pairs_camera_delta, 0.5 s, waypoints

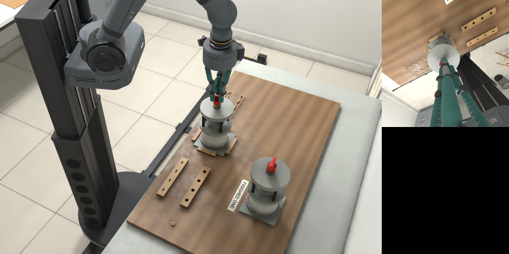R 85 -98 1253, 0 70 72, -23 70 -68, 17. Base. Camera 1070, 0 -70 -72

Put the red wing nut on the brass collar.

position x=-4 y=-1 z=+4 rotation rx=+0.2 ry=+46.6 rz=+47.4 grip=-8 | base forward=+0 left=+0 turn_left=+0.0
